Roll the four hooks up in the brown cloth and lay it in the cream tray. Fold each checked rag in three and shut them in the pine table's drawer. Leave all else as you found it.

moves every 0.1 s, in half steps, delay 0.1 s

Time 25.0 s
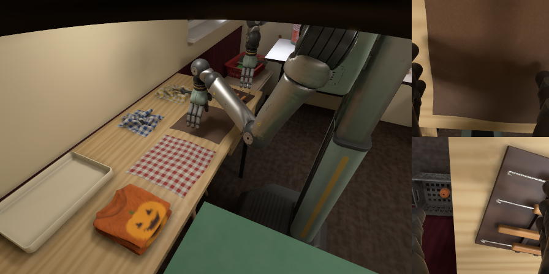C540 R561646553500600499475499403126t500428646i523572647m500572647r477572647e622546577 L493652469498600500543501590126t500572646i523428647m500428647r477428647e544624400

R488500475500470500500 L493488492503500505500i500504500m500504500r500504500
R489498474502470499500t500503499i500496499m500496499r500496499 L493488492502500503500t500497500i500504500m500504500r500504500
R489498474502470499500t500503500i500495500m500495500r500495500 L490488492502500503500t500497500i500505500m500505500r500505500
R489498474500470500500t500503500i500495500m500495500r500495500 L490488492503500505500t500497500
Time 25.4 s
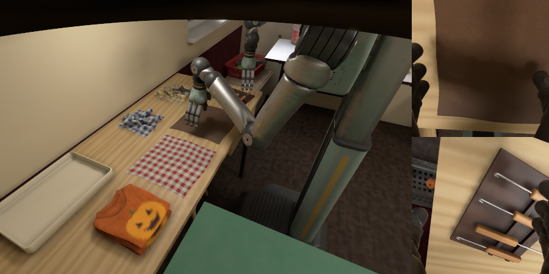C540 R558647548500600499494499400119t500431645i523567646m500567646r477567646e618547577 L492650468495600502543501590119t500569645i523433647m500433647r477433647e543624399

R489498474500470500500t500503500i500495500m500495500r500495500 L492486491t500497500i500504500m500504500r500504500
R490498476500470500500t500503500i500496500m500496500r500496500 L495486491500500504500t500497500i500504500m500504500r500504500
R489500474500470500500t500503499i500495500m500495500r500495500 L493488492501500506500t500497500i500504500m500504500r500504500
R488500475501472502500t500503499i500496500m500496500r500496500e470498497 L491488493t500497500i500504500m500504500r500504500
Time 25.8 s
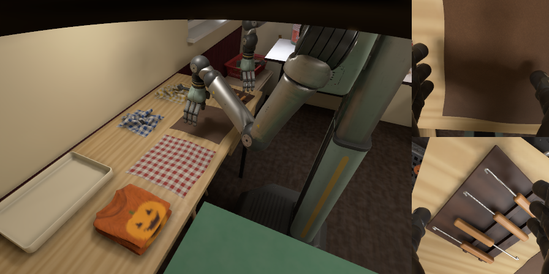C540 R556647543501600499518499402110t500434645i523561646m500561646r477561646e613547577 L489648466492600503543501590110t500566645i523438647m500438647r477438647e542624397

R488498475501470502500t500503499i500495500m500495500r500495500e470494497 L492488491502500503500t500497500i500504500m500504500r500504500
R488496475500470500500t500504500i500496500m500496500r500496500 L492488491503500505500t500497500i500504500m500504500r500504500
R489498474500470500500t500504500i500495500m500495500r500495500 L493488492t500495499i500505500m500505500r500505500
R489498474500470500500t500505500 L493488492502500503500i500505500m500505500r500505500
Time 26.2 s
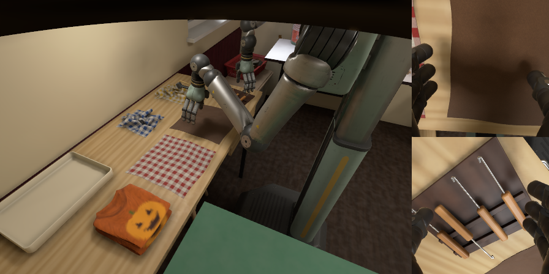C540 R553647538500600500539500408101t500438645i523556646m500556646r477556646e607547576 L487645465488599505543501590102t500562646i523443647m500443647r477443647e542623395

R489498474500470500500t500505500i500496500m500496500r500496500 L493486492503500505500t500495499i500505500m500505500r500505500
R489498474500470500500t500505500i500496500m500496500r500496500 L492488491503500505500i500504500m500504500r500504500
R488500472500470500500t500504500i500495500m500495500r500495500 L492488491502500503500t500495500i500504500m500504500r500504500
R488500475500472500500t500504500 L493488492502500503500i500504500m500504500r500504500
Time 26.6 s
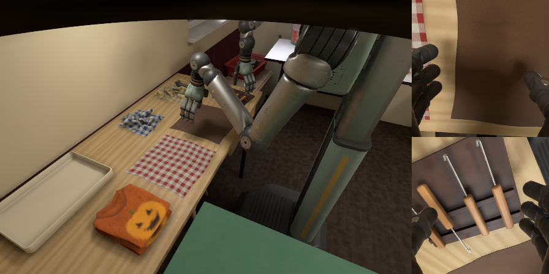C540 R550647532500600500562500422091t500443645i523551646m500551646r477551646e600548575 L485643464485599506543501590090t500557645i523449647m500449647r477449647e541623394

R488498475500472500500t500504500i500495500m500495500r500495500 L491486493503500505500t500496500i500505500m500505500r500505500
R489498474500470500500t500505500 L491488493t500496500
R490498476500472500500t500505500 L493488492502500503500t500495500i500503500m500503500r500503500
R494498485500482500500t500505500 Lt500495500
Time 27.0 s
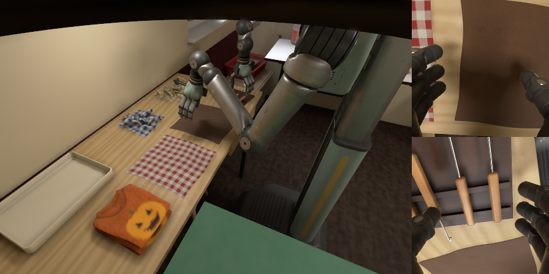C540 R547647528500600500576500435083t500446645i523547646m500547646r477547646e595548574 L484640463482598508543501590083t500553645i523453647m500453647r477453647e540623393

R499498494t500505500 L500496496t500495500
Rt500506500i500496500m500496500r500496500 Lt500495500i500503500m500503500r500503500
Rt500511500i500493500m500493500r500493500 Lt500489500i500506500m500506500r500506500
Rt500501500i500500501m500500501r500500501 Lt500499500i500501500m500501500r500501500
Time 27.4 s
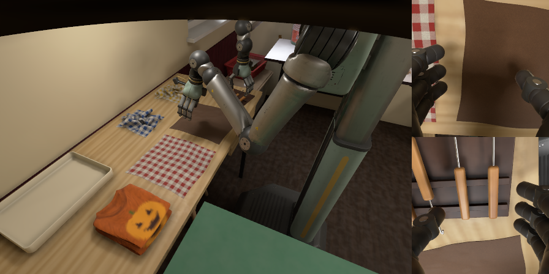C540 R546647526500600500581499441076t500452645i523546646m500546646r477546646e594548573 L483639462481598508543501590076t500548645i523454647m500454647r477454647e540623393

Ri500502500m500502500r500502500 Li500498500m500498500r500498500
R501498497 Li500497500m500497500r500497500
R501496495 L502498496
Ri500501500m500501500r500501500
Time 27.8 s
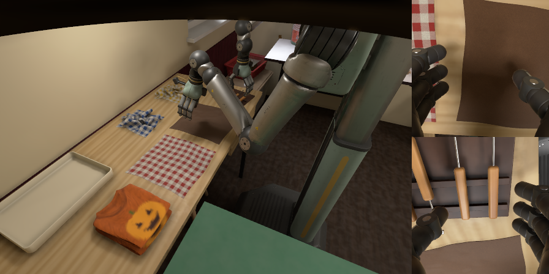C540 R547647526500600499581499441074t500454645i523545646m500545646r477545646e594548573 L483639462481598508543501590073t500546645i523455647m500455647r477455647e540623392

R501498497
hold
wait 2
L497496502499506505500
L492492510497516511500
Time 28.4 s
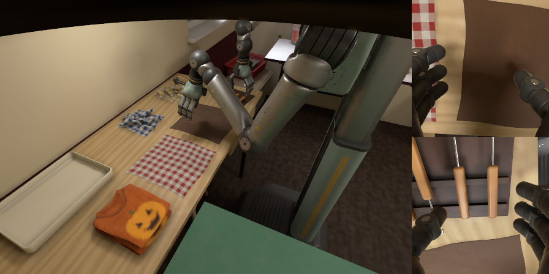C540 R547647526500600499581499441075t500453645i523546647m500546647r477546647e593548573 L483639462481598508543501590074t500547645i523455647m500455647r477455647e540623392

L485488518495528515500
L480482528493538520500
L476476538491550528500
L475472547485560534500
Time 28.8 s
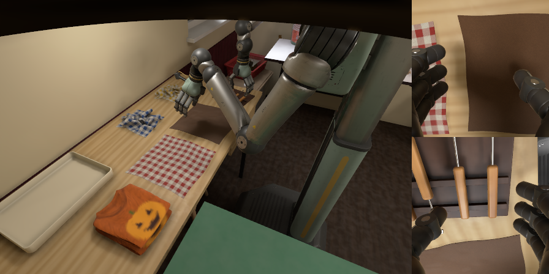C540 R547647526500600499581499441075t500453645i523546647m500546647r477546647e593548573 L479636468470595510563512577074t500547645i523455647m500455647r477455647e535622393

L473470557481570539500
L478468564477578544500
L483468570472586547500
L491472575465594551500
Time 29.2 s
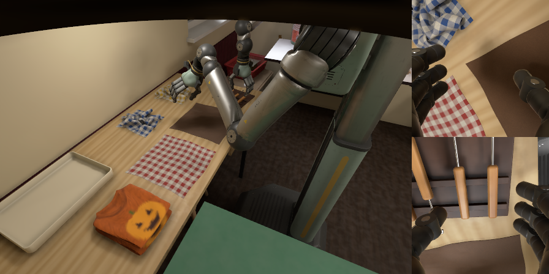C540 R547647526500600499581499441075t500453645i523546647m500546647r477546647e593548573 L474631479452586515584540537074t500547645i523455647m500455647r477455647e528618393

L501478576457602553500
L509488574452606556500
L517502569446610558500e438456490
L523518558438612560500e443452490
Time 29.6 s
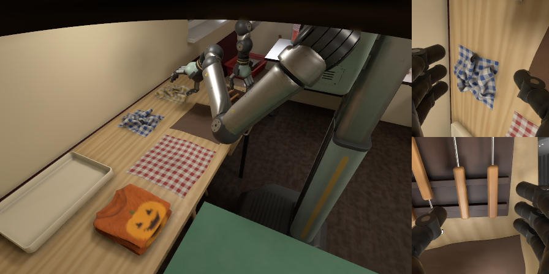C540 R547647526500600499581499441075t500453645i523546647m500546647r477546647e593548573 L473626497438572532560569460074t500547645i523455647m500455647r477455647e514610392

L525532543435612559500e445448489
L524544525431614557500e442438488
L518556503429614553500e442430488
L508556479430612546500e442420488
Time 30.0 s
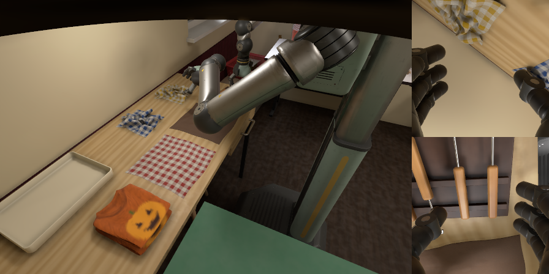C540 R547647526500600499581499441075t500453645i523546647m500546647r477546647e594548573 L478635507446566552460534415074t500547645i523455647m500455647r477455647e498593390

L495550456435600536500e447418485
L483538440440592528500e451412487
L475524426446578518500e458412488
L468512414449568512500e464410491
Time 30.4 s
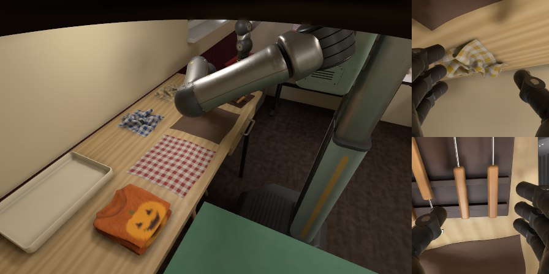C540 R546647526500600499581499441075t500453645i523546647m500546647r477546647e594548573 L477645499463577552412489454074t500547645i523455647m500455647r477455647e489579387

L465502405450560506500e471414489
L462492397453552500500e477418488
L467484396458544495500e483424487
L468476394461538493500e487426487
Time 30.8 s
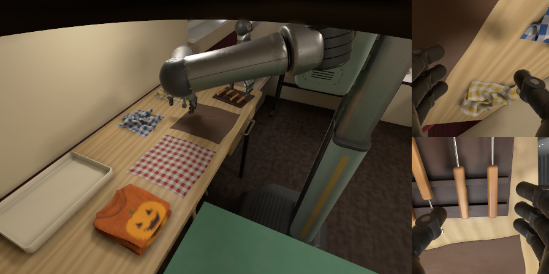C540 R546647526500600500581499441075t500453645i523546647m500546647r477546647e594548573 L470646479479592534403476505074t500547645i523455647m500455647r477455647e483561383

L473472402467530492500e492434486
L477466409471524489500e496442489
L483466417475518489500e496452493
Re496494500 L488468428481514491500e498460492
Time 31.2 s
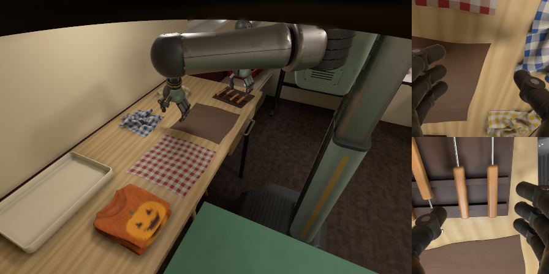C540 R546647526500600500581499441075t500453645i523546647m500546647r477546647e594548573 L464640455492599512407489535074t500547645i523455647m500455647r477455647e481544378

L492472442483510491500e501470497
L495474456488506491500e500472500
L498482469491504493500
L499490482
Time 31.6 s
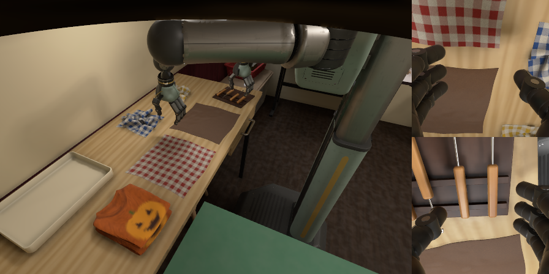C540 R546647525500600500581499441075t500453645i523546647m500546647r477546647e593547573 L462635444499600502409498542074t500547645i523455647m500455647r477455647e481539376

L502496492497502499500
hold
hold
hold
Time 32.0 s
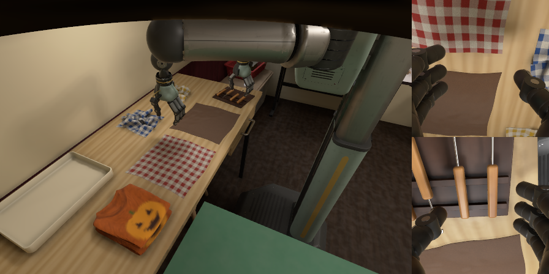C540 R546647526500600500581499441075t500453645i523546647m500546647r477546647e593547573 L462633442500600500410500544074t500547645i523455647m500455647r477455647e481537376

hold
R502510499
R503522501
R503526501
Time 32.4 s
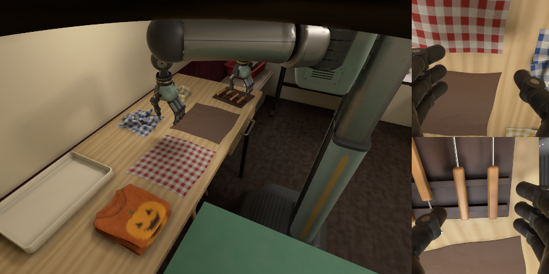C540 R547649526500600500581499441075t500453645i523546647m500546647r477546647e593548573 L462633442500600500410500544074t500547645i523455647m500455647r477455647e481537376

R502522499
R502520499
R502518499
R502516499
